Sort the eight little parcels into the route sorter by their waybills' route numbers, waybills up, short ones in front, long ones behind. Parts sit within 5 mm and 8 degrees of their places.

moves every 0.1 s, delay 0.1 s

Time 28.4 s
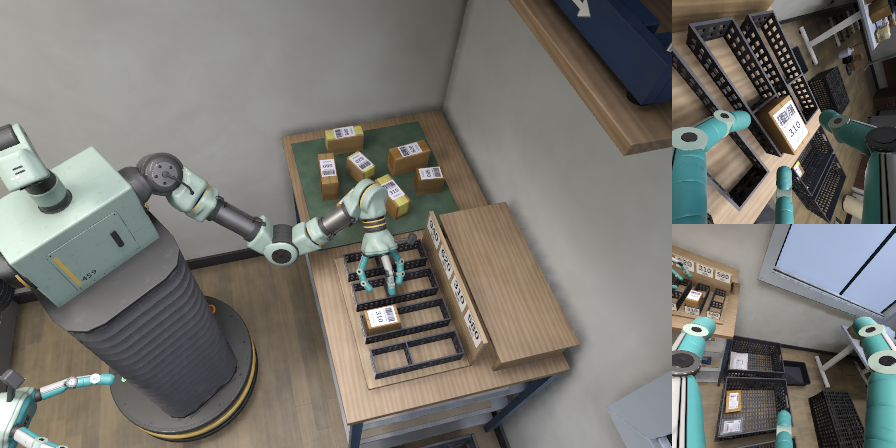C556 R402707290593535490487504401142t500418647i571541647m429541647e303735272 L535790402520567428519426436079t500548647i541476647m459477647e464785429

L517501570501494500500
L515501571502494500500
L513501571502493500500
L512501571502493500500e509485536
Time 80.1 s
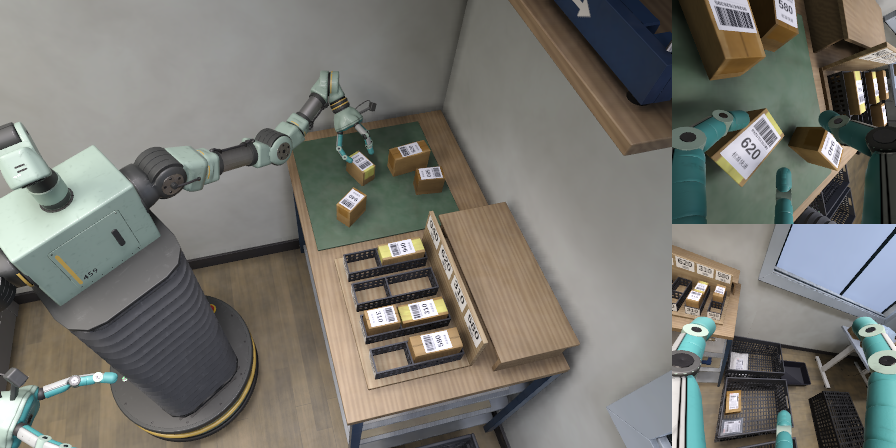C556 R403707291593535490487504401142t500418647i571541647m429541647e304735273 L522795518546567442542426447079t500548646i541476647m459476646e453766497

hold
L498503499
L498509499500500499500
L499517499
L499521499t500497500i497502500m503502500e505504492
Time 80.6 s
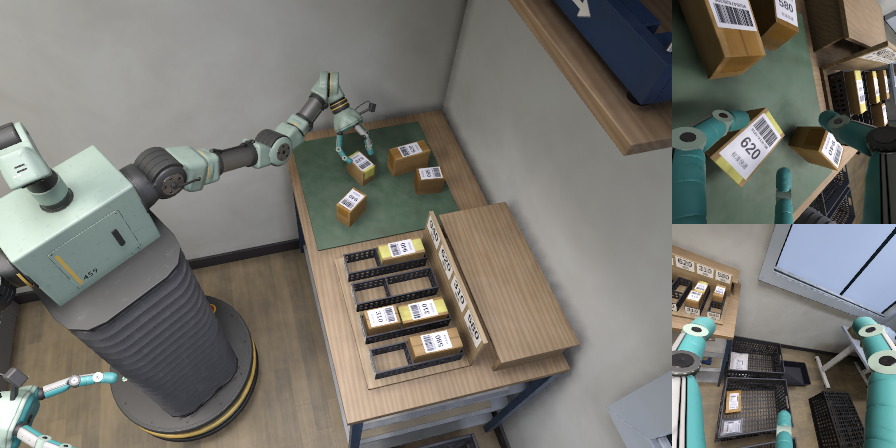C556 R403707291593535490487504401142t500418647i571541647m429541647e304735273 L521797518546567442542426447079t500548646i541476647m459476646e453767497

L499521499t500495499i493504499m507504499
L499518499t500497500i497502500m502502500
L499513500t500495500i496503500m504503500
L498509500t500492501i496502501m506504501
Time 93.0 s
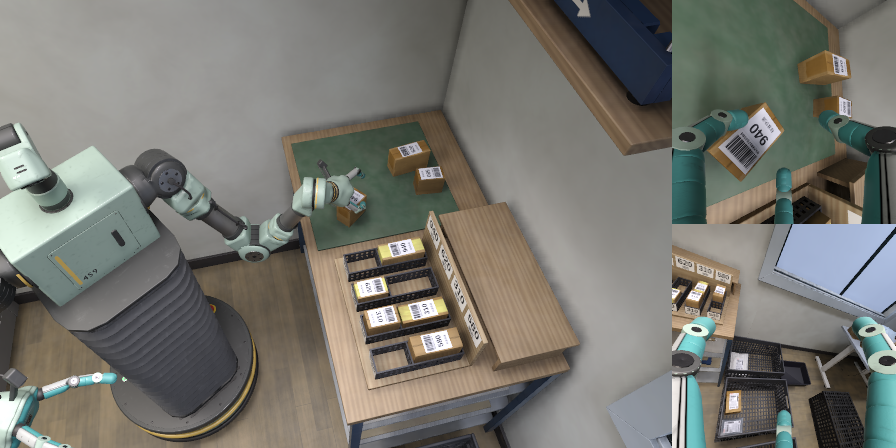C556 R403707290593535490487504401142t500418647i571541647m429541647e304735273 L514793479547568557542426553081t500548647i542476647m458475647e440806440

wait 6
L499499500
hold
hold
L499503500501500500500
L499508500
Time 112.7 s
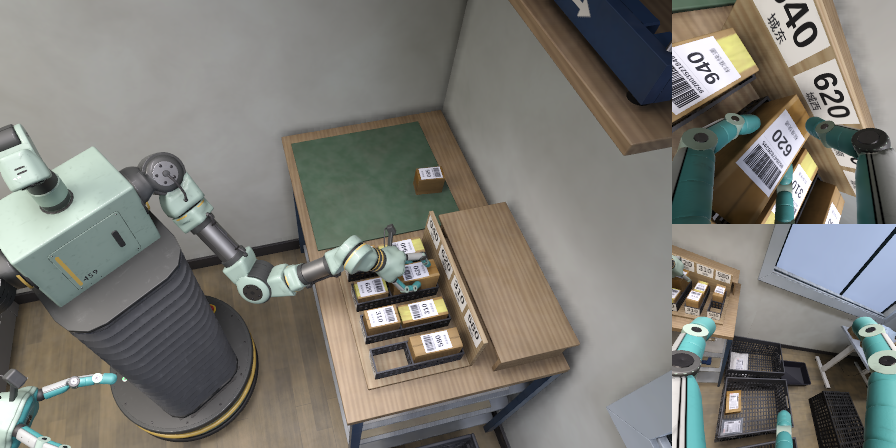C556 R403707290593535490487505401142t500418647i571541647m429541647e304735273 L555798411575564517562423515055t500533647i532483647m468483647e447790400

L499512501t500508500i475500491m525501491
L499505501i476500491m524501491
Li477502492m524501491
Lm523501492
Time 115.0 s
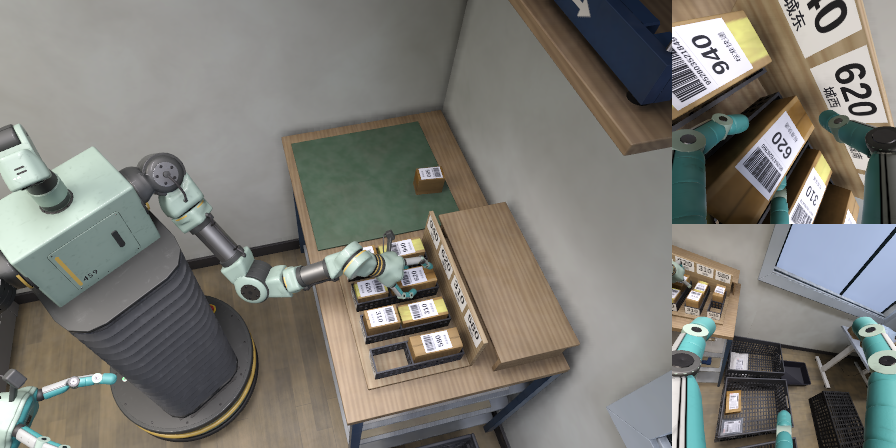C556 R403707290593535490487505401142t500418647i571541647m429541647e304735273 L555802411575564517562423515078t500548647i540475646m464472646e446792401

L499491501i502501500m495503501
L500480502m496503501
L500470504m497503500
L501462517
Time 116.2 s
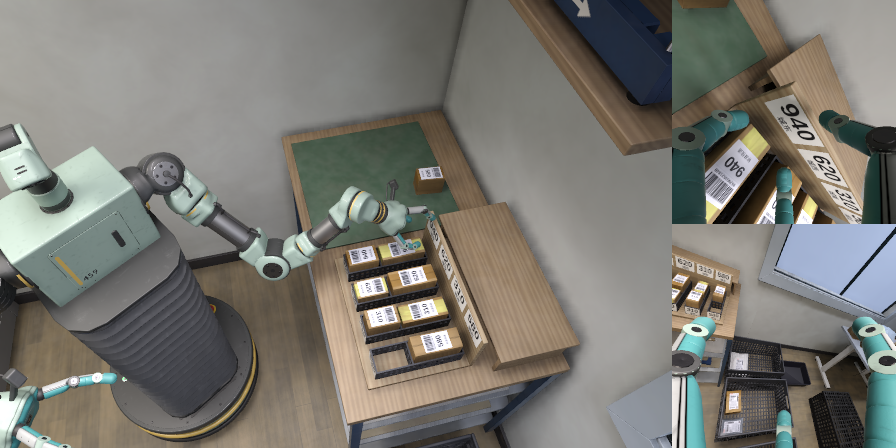C556 R403707290593535490487504401142t500418647i571541647m429541647e304735273 L558785445576564514563423513080t500548647i541476646m458476646e459788420

L507498572
L509498572500502500500
L511498572501502500500
L514498571501503500500
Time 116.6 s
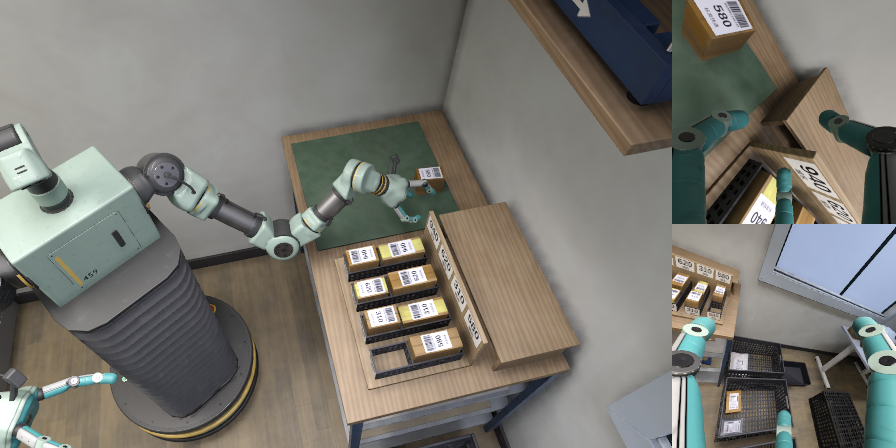C556 R403707290593535490487504401142t500418647i571541647m429541647e304735273 L561785468576564513563423511080t500548647i541476646m458476646e463787435

L517498570
L522498569500502499500e522468535
L528499566500502499500e529455525
L531503561e533446517
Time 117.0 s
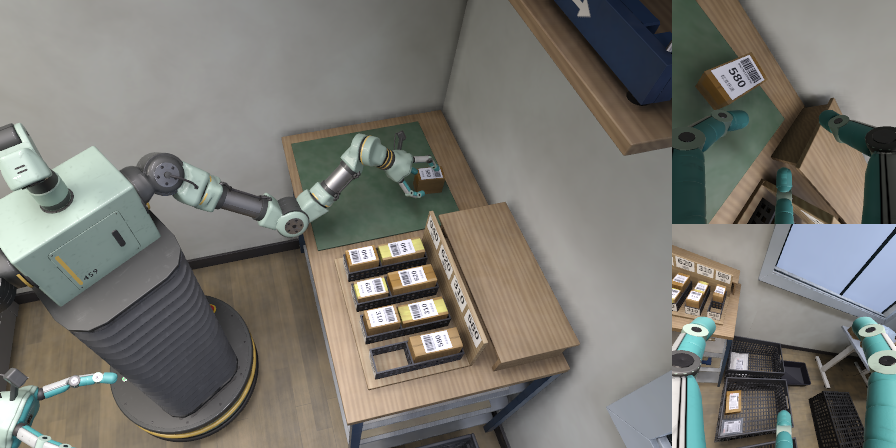C556 R403707291593535490487504401142t500418647i571541647m429541647e304735273 L567785489576563511563423509080t500548647i541476646m458476646e470778448

L532509554500502499500e531441518
L526516541e524449518
L519522528e516462518
L511522515501501500500e508478514
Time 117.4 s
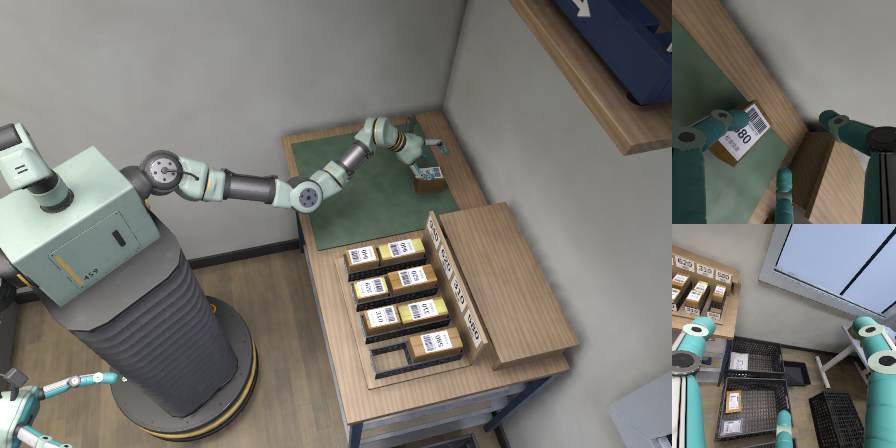C556 R403707291593535490487504401142t500418647i571541647m429541647e304735273 L577790505577563509562422508080t500548647i541476646m458476646e478762454

L506518507e503489509
L502511502
hold
hold
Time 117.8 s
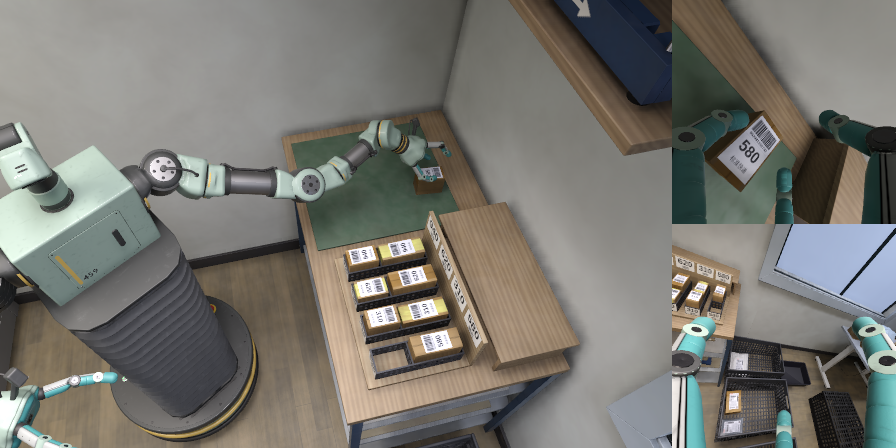C556 R403707291593535490487504401142t500418647i571541647m429541647e304735273 L578795506577563510563422507080t500548647i541476646m458476646e478759457

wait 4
L498498499
hold
hold
hold
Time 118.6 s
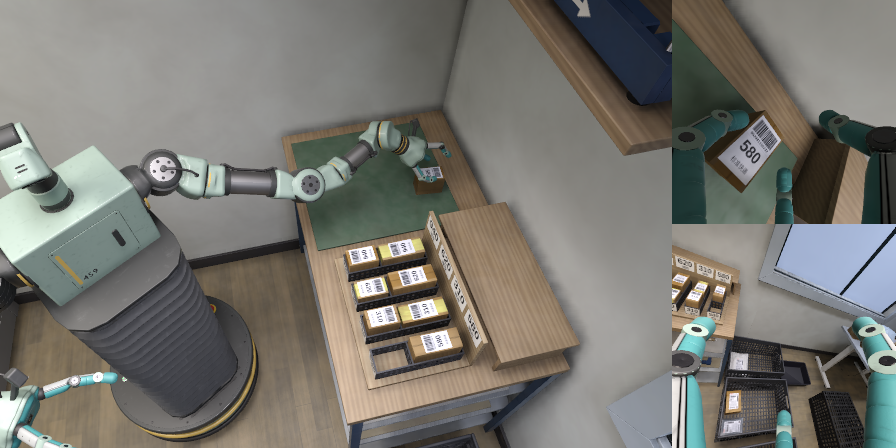C556 R403707291593535490487504401142t500418647i571541647m429541647e304735273 L578795506577563510563423507080t500548647i541476646m458476646e478760456

L498502500
L498507500499500499500m501500500e500500499
L498514500t500496500i495503500m505503500e500501500
L498519500i497502500m503501500e500500501
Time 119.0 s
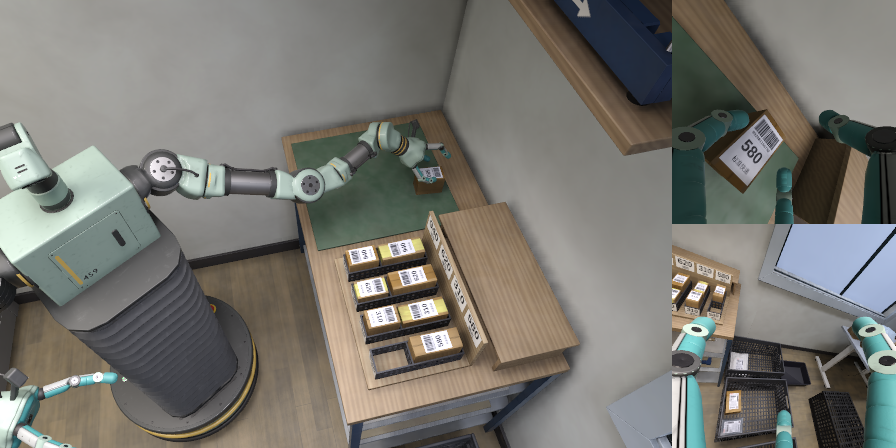C556 R403707291593535490487504401142t500418647i571541647m429541647e304735273 L578798506577563509562422508078t500547647i541476646m460477646e478760456

L498521499t500495500i496503500m504502500e500501501
L498519500t500492500i493504500m507504500e499501502
L498515500t500497500i496503500m504503500e500500503
L498510500t500487497i484509496m516509496
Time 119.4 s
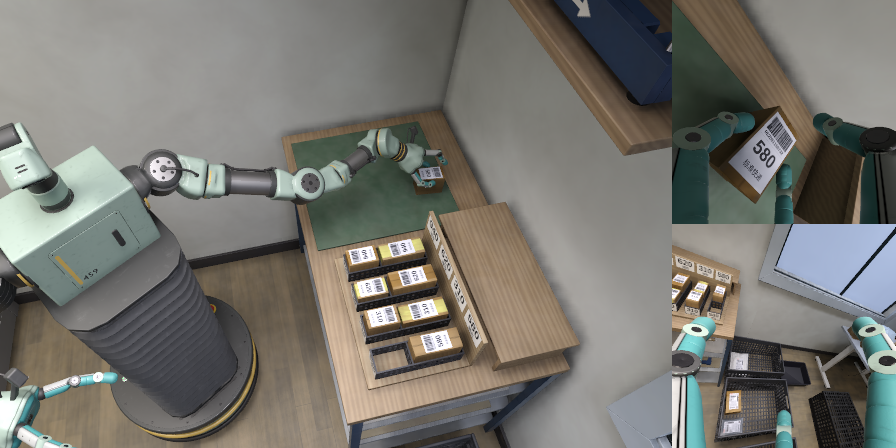C556 R403707291593535490487504401142t500418647i571541647m429541647e304735273 L578804506577563509562422508063t500540647i534480647m465480646e478760457

Lt500495500i496502500m500500501
Lt500496501i501498501m499498501
L499500499t500494499i487505497m514505497
Lt500484494i474513490m527513490
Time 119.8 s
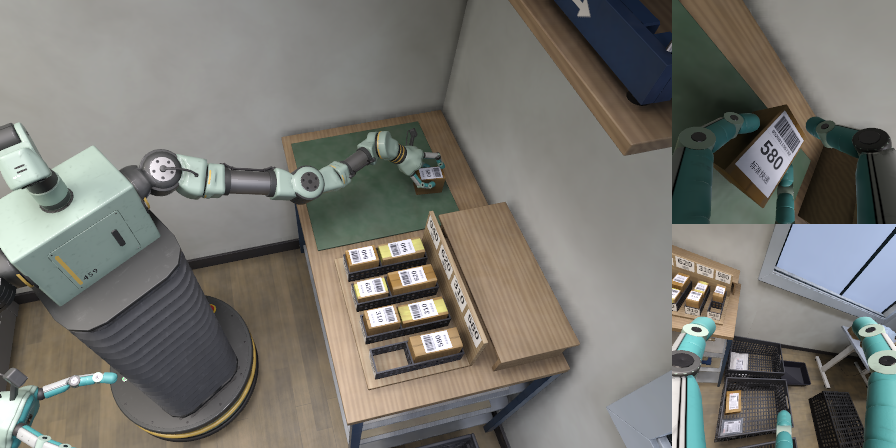C556 R403707291593535490487504401142t500418647i571541647m429541647e304735273 L578806506577563509562422508055t500532646i533483647m467482647e478760457

Lt500483493i472514488m528515488
Lt500508503i497498501m503498501
Lt500514505i498495501m502496501
Li498494501m503495501
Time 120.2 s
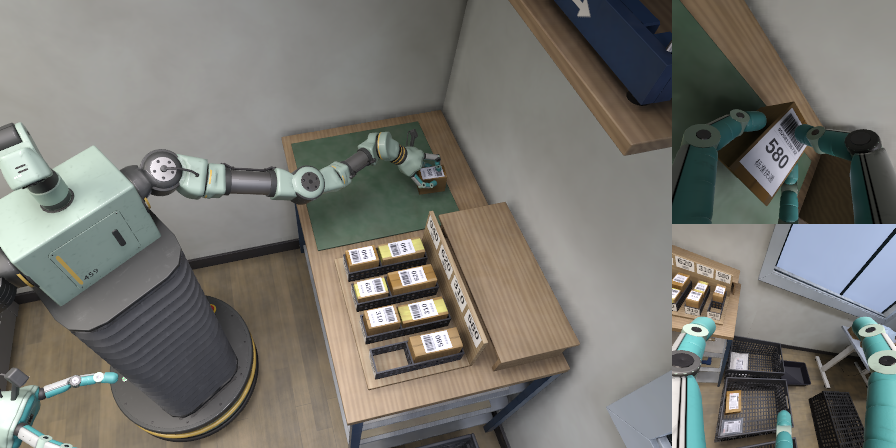C556 R403707291593535490487504401142t500418647i571541647m429541647e304735273 L578806506577563509562422508052t500530646i533486647m466486647e478760457

L498497500i495495500m506496500
L498497500i494495500m507496500
L498497500i493496499m508497499
Li492497499m509498498
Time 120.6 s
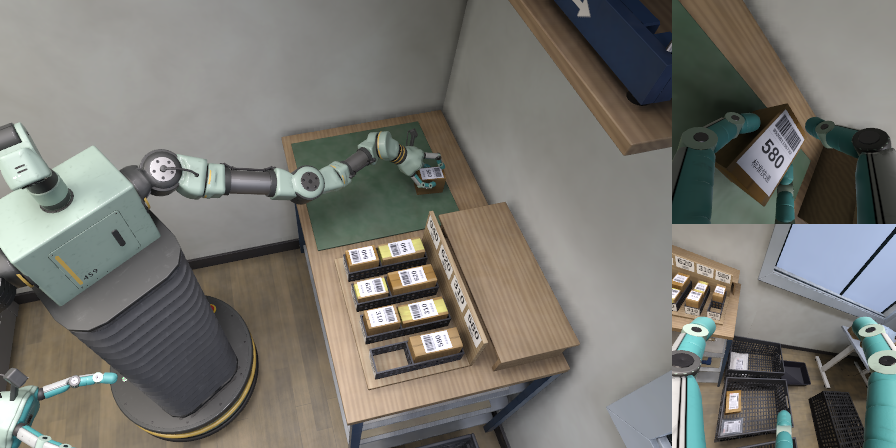C556 R403707291593535490487504401142t500418647i571541647m429541647e304735273 L578806506577563509562422508056t500533646i533482647m467482648e478760457

Lm510499498
Li491498498
Lm511500498
Li490498498
L498496500i489499498m512500497
L498491500m513500497
L496482499i488499498m513501497
L494470496i487500497m514502496
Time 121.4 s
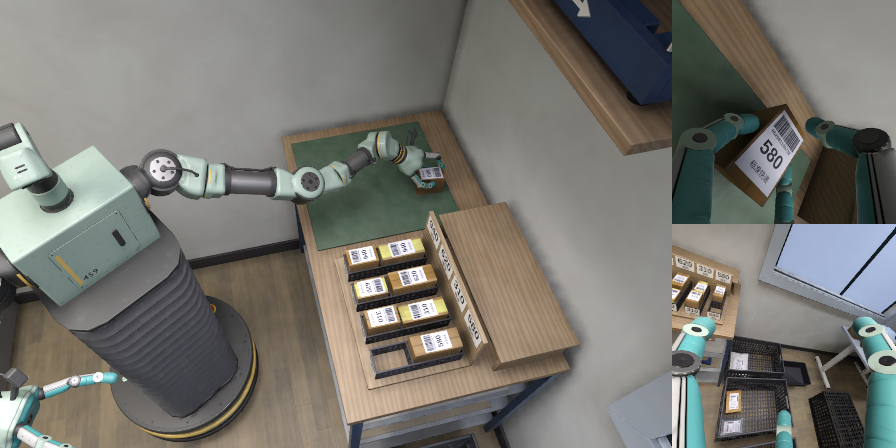C556 R403707291593535490487504401142t500418647i571541647m429541647e304735273 L578805506577563509562422508057t500533646i533480647m468480647e478760456

L488459491i486502497
L480450482i486503496m515504496
L472445474500499500500i485504496
L466444468i484505496m515505496
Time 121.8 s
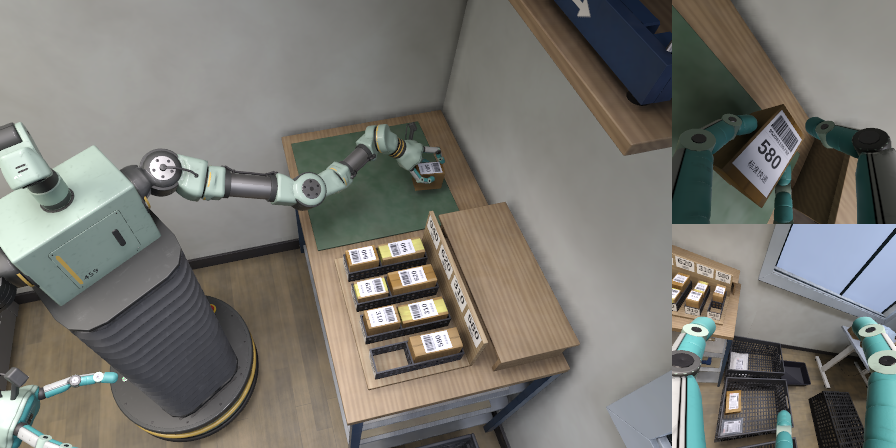C556 R403707291593535490487504401142t500418647i571541647m429541647e304735273 L575794503577563509562422508057t500533646i533480647m468481647e479760446

L463444465i484505496m516505496
L461446463500499500500i483505496m517505496
L460449461i482506495
L460451458500499500500m518505495e495498454
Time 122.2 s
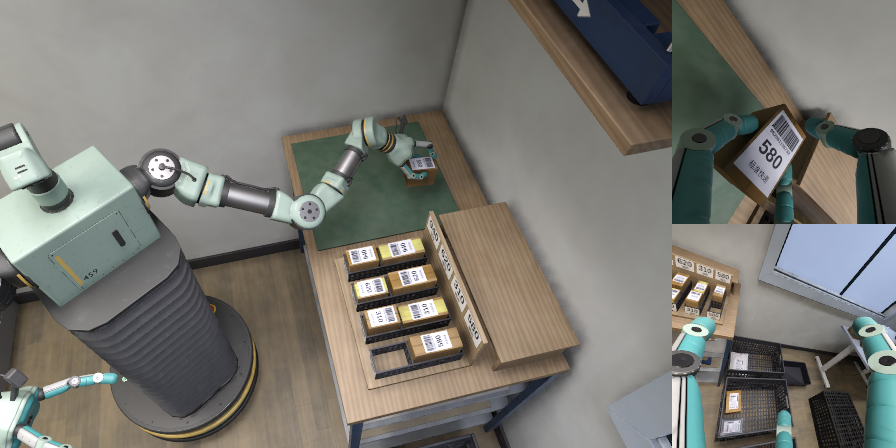C556 R403707290593535490487504401142t500418647i571541647m429541647e304735273 L564777492577563511562422508056t500533646i533481647m468482647e479762431

L461456453500499500500i481506494
L463461448499499500500i480505494m519505495
L467469442499499500500i480505494
L470476437499499500500i480505494m520504494
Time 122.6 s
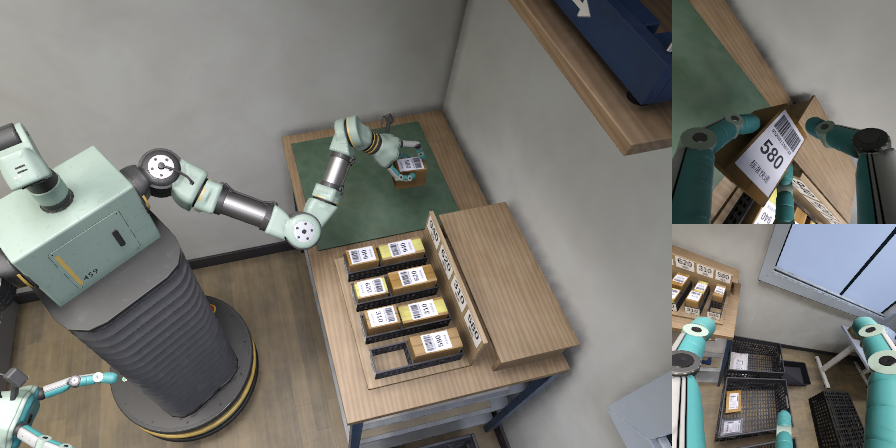C556 R403707291593535490487504401142t500418647i571541647m429541647e304735273 L552764478577563512562422509055t500533646i532483647m468483647e476761416

L474483433500499500500i479505494
L478488431500498500500i478505494m521504494
L481493430
L483497429i477505494m522504494e465503445
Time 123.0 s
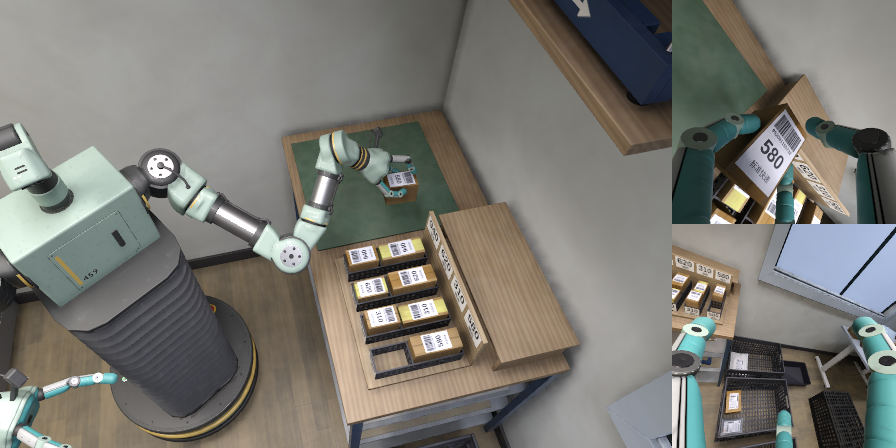C556 R403707290593535490487504401142t500418647i571541647m429541647e304735273 L545759457577562513561422510055t500533646i532483647m468483647e469763399

L486501429500499501500
L488504428i476505493m523504493
L490506428500499500500m524504493
L491508428500499500500i475505492
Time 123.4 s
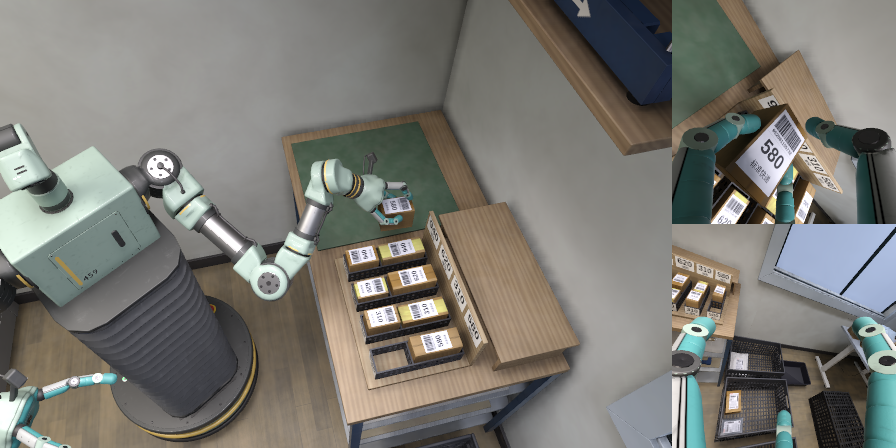C556 R403707290593535490487504401142t500418647i571541647m429541647e304735273 L541760434577563514562422511054t500533646i532483647m468483647e457765384

L492510429m525504492
L494512429500499500500
L495513429i474505491m526504492
L496514429499498500500e470517489
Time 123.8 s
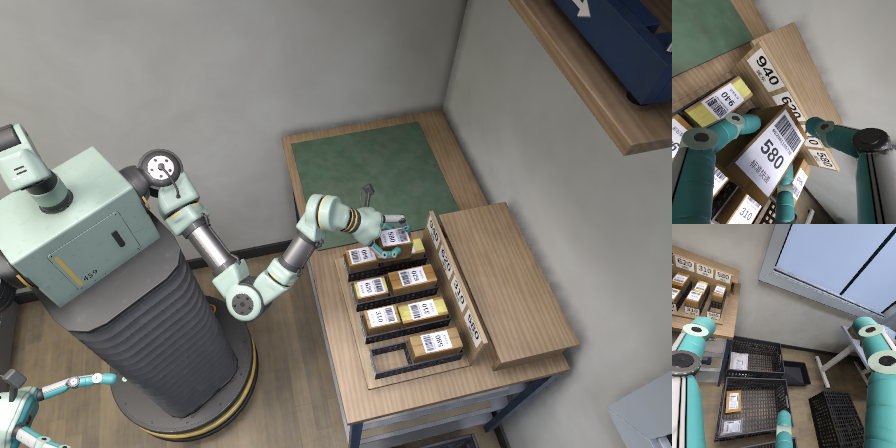C556 R403707290593535490487505401142t500418647i571541647m429541647e304735273 L539763412576563515562422512054t500533646i532483647m468483647e444768374

L496515430i473505491e478523500
L497516430m527504491e487525509
L498518431500499500500i472505491m528504491e491521509
L498519431500499500500e492511503
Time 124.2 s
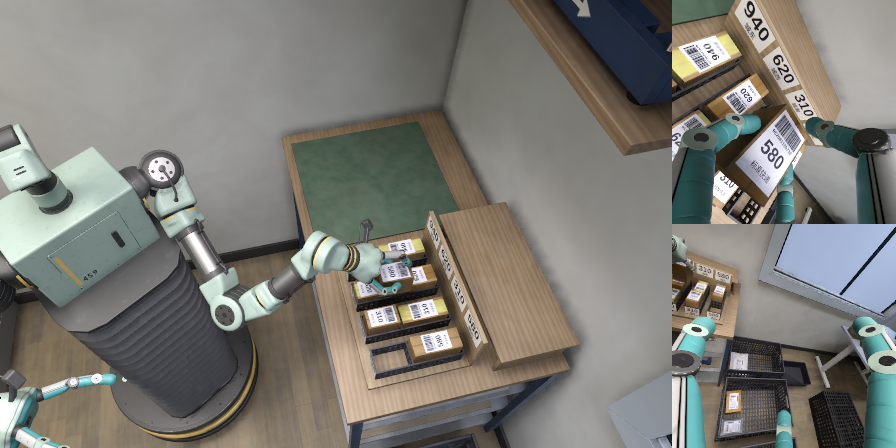C556 R403707290593535490487505401142t500418647i571541647m429541647e304735273 L538768389576563516561422513054t500533646i532483647m468483647e438775375

L498519433i472505490m529504490e496506502
L498519435499499500500i471505490e501501502
L498517442m530505490e503498501
L498516452
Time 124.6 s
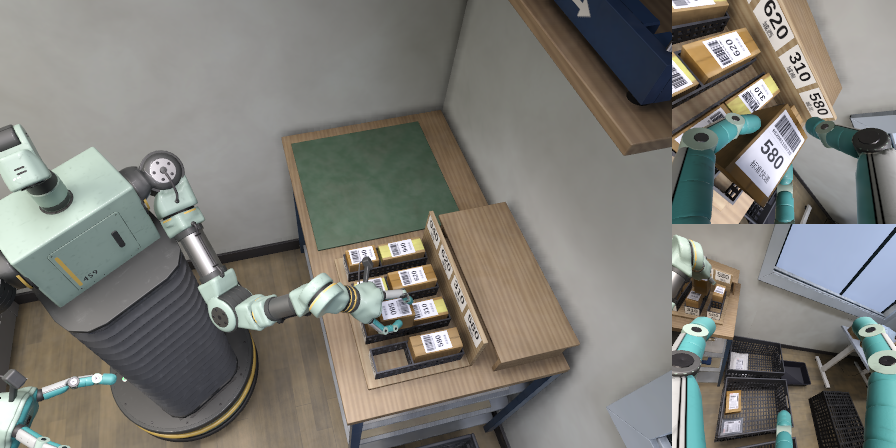C556 R403707290593535490487505401142t500418647i571541647m429541647e304735273 L538774368576563517561422514054t500533646i532483647m468483647e437776375

L499514466i470505489
L499512479500500500500m531505489
L499509489i469505489
Li469505488m532505488
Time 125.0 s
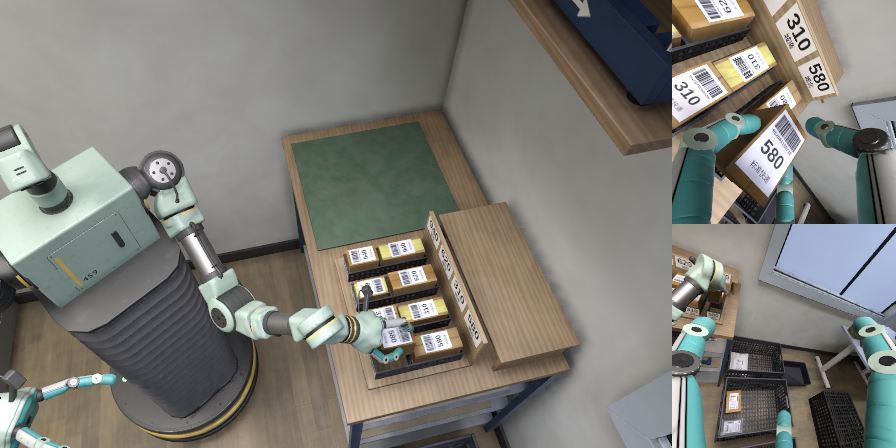C556 R403707290593535490487505401142t500418647i571541647m429541647e304735273 L537779357576563518561422514054t500533646i532483647m468483647e437775375

Li468505488
Lm533505488
hold
Li467505487
Lm534506487
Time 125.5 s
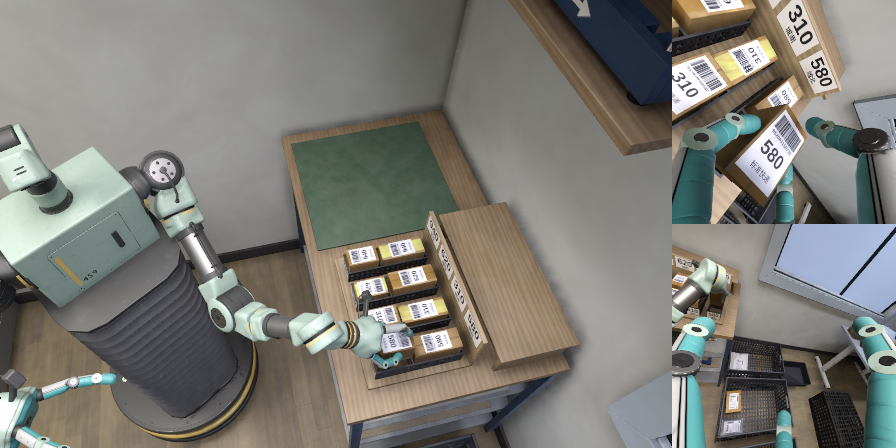C556 R403707290593535490487505401142t500418647i571541647m429541647e304735273 L537780356576563518561422514054t500533646i532483647m468483647e437775375

Li466505487
Lm535506487
L501499503
L502500504i465506486m535506486
Lm536506486
hold
Li464506485m537506485
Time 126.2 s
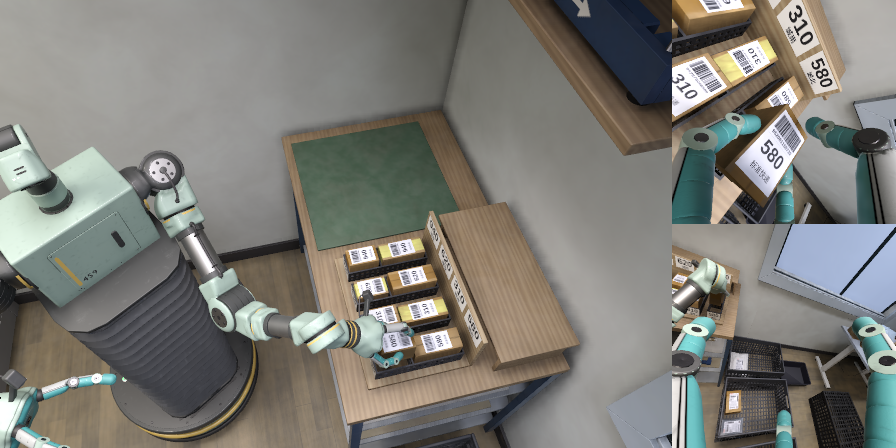C556 R403707290593535490487505401142t500418647i571541647m429541647e304735273 L538781356576563518561422514054t500533646i532483647m468483647e437776375

hold
Lm537507485
Li463506484
L499499502m538507484
L500501502499499501500
L500505502i462506484m539507484
L500510502m539507483
L500516502
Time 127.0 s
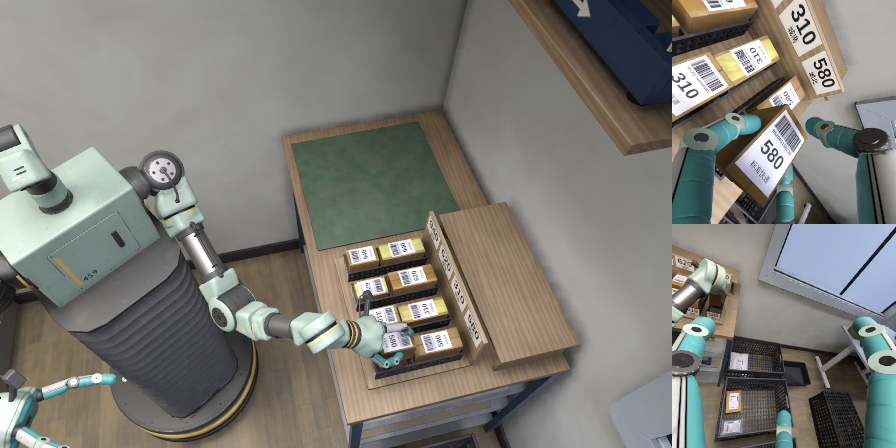C556 R403707290593535490487505401142t500418647i571541647m429541647e304735273 L538782357575564518562423515054t500533646i532483647m468483647e438776375

L500523502i461506483m540507483
L500528501
L499533501m540507482
L499534501i460506482m541508482
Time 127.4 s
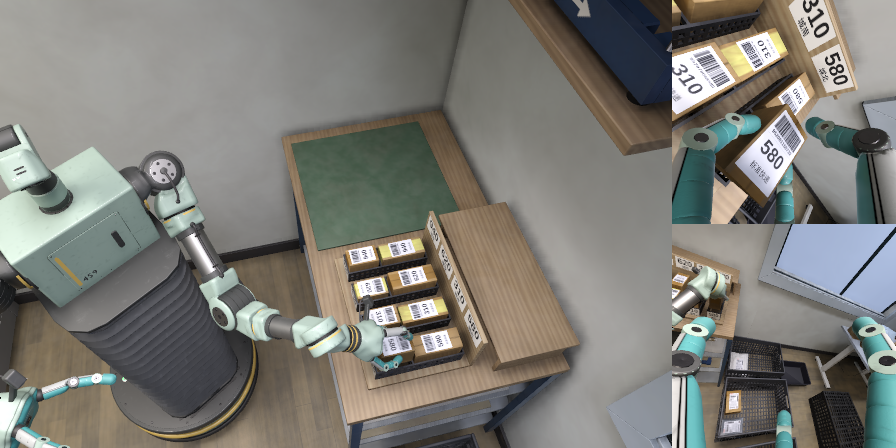C556 R403707290593535490487505401142t500418647i571541647m429541647e304735273 L538791357575564518562423515054t500533646i532483647m468483647e437779378

L499533501
L500530502
L500524502i459506481m541507481
L500519502t500509501i465502485m535503485
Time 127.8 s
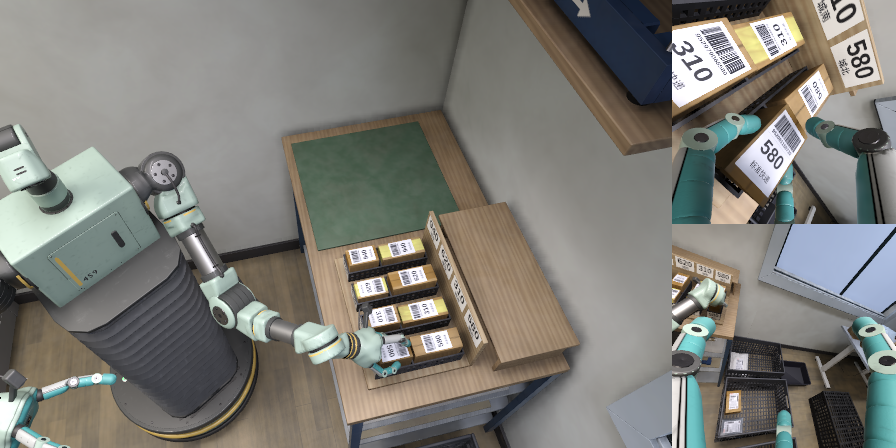C556 R403707290593535490487505401142t500418647i571541647m429541647e304735273 L538801357575564518562423515054t500533646i531483647m468483647e435783380

L500513502t500509500i466501485m534502485
L499508502i467501485m533502485
L499504502i468502486m533502486
Li469503487m532503487
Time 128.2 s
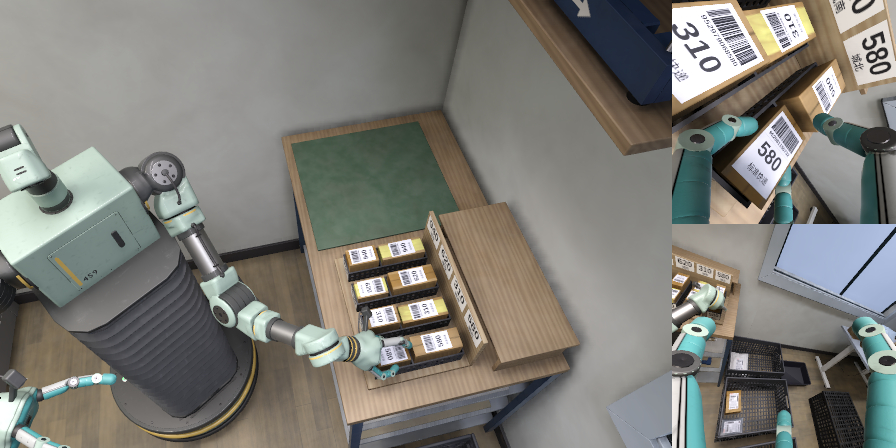C556 R403707290593535490487505401142t500418647i571541647m429541647e304735273 L538804357575564518562423515062t500542646i531480646m468480646e435785381

Li470502488m531503487
Li471502489m531502488
Lm530502489
Li472502490
Lt500506500i478498493m524498492
Li480497494m523497493
Li482497495m521497494
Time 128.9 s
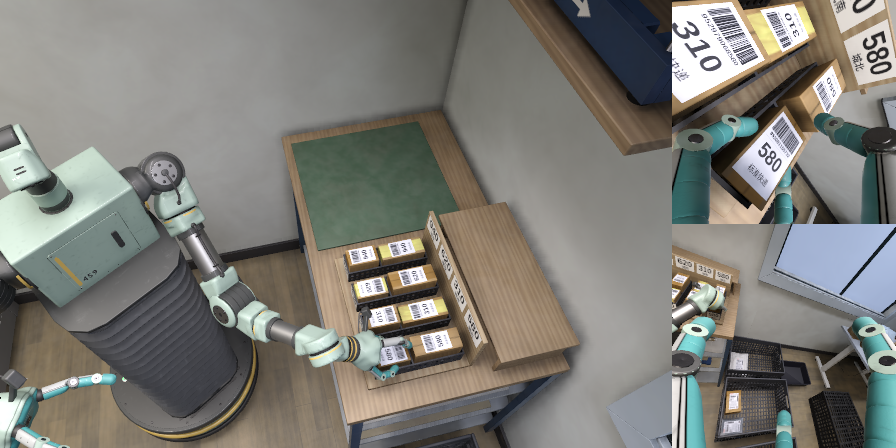C556 R403707290593535490487505401142t500418647i571541647m429541647e304735273 L538804357575564518562423515065t500545646i531479645m467479645e435785381

Li483497495m520497494
Li485497496m518497495
Li487496497m517497495
Li489496498m515497496
Li491496498m514496497
Li492496499m512496498
Li494495499m510496498
Li496495500m509496499
Li497495500m507496499
Li498495500m506496499
